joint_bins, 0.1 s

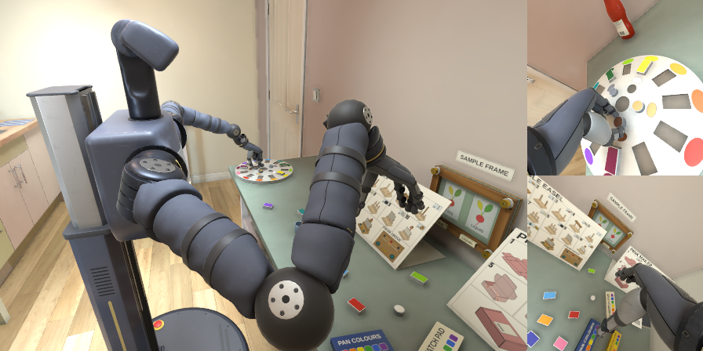R joints 70 58 -41 116 65 -98 44, 521 -282 291, 0 0 -100, 100 0 0, 96, tips 15 -12 123, 21 106 124, 4 106 125, -13 107 122, -28 104 102. L joints 83 93 -108 81 100 -28 -8, 449 641 36, 0 0 -100, -99 -15 0, 10, tips 15 -29 124, 15 -63 126, 7 -45 63, -10 -43 56, -22 -42 51. Torso joints 572. Base. Camera 158 -736 604, 21 89 -41, 97 -24 -2

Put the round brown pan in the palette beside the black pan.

128 128 128 128 128 128 128 255 128 128 128 128 128 128 128 128 128 128 128 128 128 128 128 128 128 128 128 128 128 128 0 128 128 128 128 128 128 128 128 128 128 128 128 128 128 128 128 128 128 128
